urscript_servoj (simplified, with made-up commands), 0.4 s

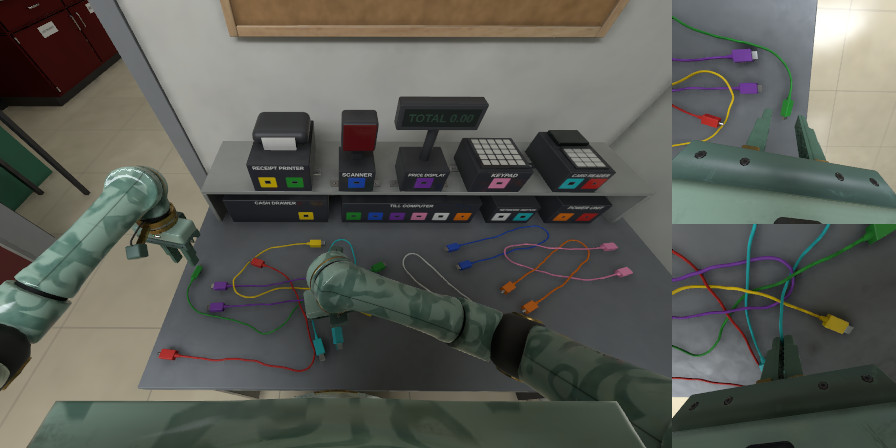R joints 33 11 -71 106 71 -126 108, 309 5 47, 10 2 -100, 20 -98 0, 4. L joints 30 43 -27 94 100 -134 -119, 420 357 91, -13 2 -99, 21 98 0, 33. Torso joints 399. Base. Head 0 53. Camera 120 0 627, 60 0 -80, 0 -100 0
right: servoj([0.5806, 0.1890, -1.2373, 1.8443, 1.2415, -2.2036, 1.8889])
right: rq_move(246)
left: servoj([0.5168, 0.7441, -0.4725, 1.6438, 1.7419, -2.3397, -2.0814])
left: rq_move(178)
set_torso([0.399])
set_base([0.000, 0.000, 0.0000])
set_head([0.0008, 0.9264])

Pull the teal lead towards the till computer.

right: servoj([0.6654, 0.3183, -1.2388, 1.9097, 1.3287, -2.0991, 1.3069])
right: rq_move(241)
set_base([0.000, 0.000, -0.0001])
